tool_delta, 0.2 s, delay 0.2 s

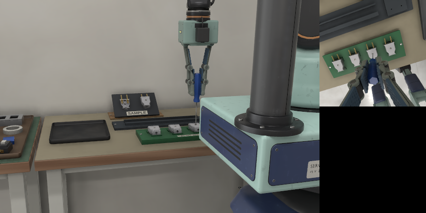R 104 192 966, 1 100 1, 98 -1 19, 16. Base. Camera 1179, 0 25 97, 100 -1 0

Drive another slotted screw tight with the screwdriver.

R498504501499500612484 B500500500
